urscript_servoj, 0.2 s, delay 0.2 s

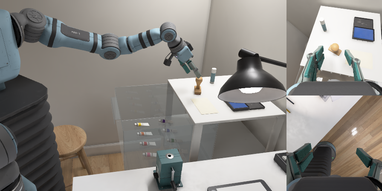R joints 70 0 45 0 -115 0, 553 -212 318, 0 0 -100, 0 -100 0, 120. L joints 47 51 56 18 -79 26, 466 677 323, 33 50 -80, 83 -56 0, 63. Torso joints 345. Camera 861 -308 773, -49 73 -49, 83 56 2
servoj([1.2173, -0.0002, 0.7924, -0.0007, -2.0107, -0.0007]) # right
rq_move(0) # right
servoj([0.8209, 0.8917, 0.9726, 0.3140, -1.3732, 0.4602]) # left
rq_move(122) # left
set_torso([0.345])

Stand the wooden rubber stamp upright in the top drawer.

servoj([0.9857, 0.8250, 0.6233, 0.2113, -1.1513, 0.3519]) # left
